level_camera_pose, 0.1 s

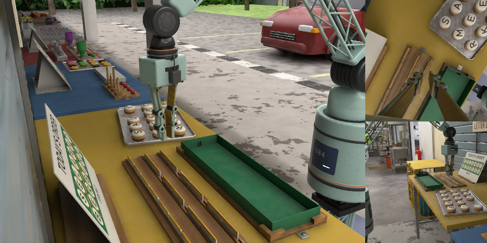R -57 422 1001, 1 100 1, 72 -2 69, 20. Camera 532, 0 36 93, 100 1 0
R486605500501600501572498569020

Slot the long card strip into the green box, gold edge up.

R482609487500600500578500562020
